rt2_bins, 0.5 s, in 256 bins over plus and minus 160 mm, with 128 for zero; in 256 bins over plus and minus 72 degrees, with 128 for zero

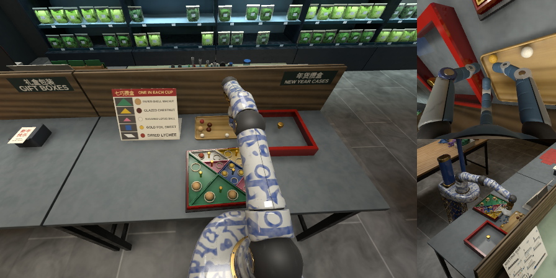R 674 -64 84, -13 -32 -94, 78 56 -30, 27, tips 0 -22 147, 18 11 147, -19 11 147. Base. Camera 18 147 750, 65 -3 -76, -5 -100 0

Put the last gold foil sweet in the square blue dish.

0 127 127 117 128 128 128 203 128 127 128 129 128 128 128 128 128 128 128 128
